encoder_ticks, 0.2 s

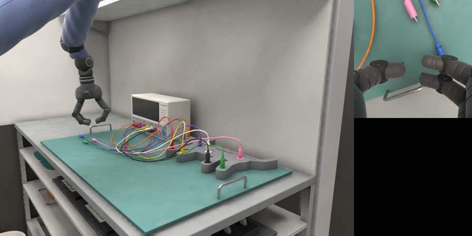R joints 130 9 -124 105 -57 27 46, 721 54 963, 8 -4 -100, -73 68 -8, 20, tips 0 -22 158, 15 20 160, -15 20 160. Torso joints 554. Base. Camera -10 -1005 1230, 76 61 -19, 63 -78 0
3528,2146,636,3247,1401,2354,2573,20,0,-22,158,15,20,160,-15,20,160,554,0,0,2048

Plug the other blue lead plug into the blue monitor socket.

3525,2167,643,3290,1451,2348,2437,20,0,-22,158,15,21,160,-15,21,160,554,0,0,2048
